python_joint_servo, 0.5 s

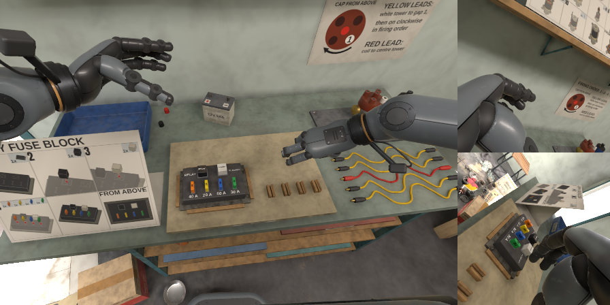R joints 50 102 -63 135 122 -32 -79, 449 -209 212, 38 9 -92, -12 99 5, 70, tips 16 4 124, 27 90 125, 6 90 125, -13 40 66. L joints 9 44 12 133 -107 59 -116, 461 94 452, 15 -90 -40, -99 -13 -9, 96, tips 17 13 122, 29 -106 123, 6 -107 125, -18 -107 121. Torso joints 746. Base. Head -2 53. Camera 124 -3 672, 60 -2 -80, -4 -100 0
right.servo_j([0.876, 1.784, -1.103, 2.358, 2.138, -0.559, -1.371])
right.gripper.move(0.070)
right.move_thumb(0.016, 0.004, 0.124)
right.move_index(0.027, 0.090, 0.125)
right.move_middle(0.006, 0.090, 0.125)
right.move_ring(-0.013, 0.040, 0.066)
left.servo_j([0.149, 0.774, 0.208, 2.324, -1.865, 1.038, -2.032])
left.gripper.move(0.096)
left.move_thumb(0.017, 0.013, 0.122)
left.move_index(0.029, -0.106, 0.123)
left.move_middle(0.006, -0.107, 0.125)
left.move_ring(-0.018, -0.107, 0.121)
torso.move(0.746)
base.move(0.000, 0.000, 0.000)
head.move(-0.036, 0.926)

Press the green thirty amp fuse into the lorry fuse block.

right.servo_j([0.869, 1.811, -1.087, 2.332, 2.215, -0.592, -1.443])
right.move_thumb(0.017, 0.004, 0.124)
right.move_index(0.028, 0.089, 0.125)
right.move_middle(0.006, 0.089, 0.124)
right.move_ring(-0.013, 0.041, 0.066)
left.servo_j([0.149, 0.774, 0.208, 2.326, -1.866, 1.039, -2.030])
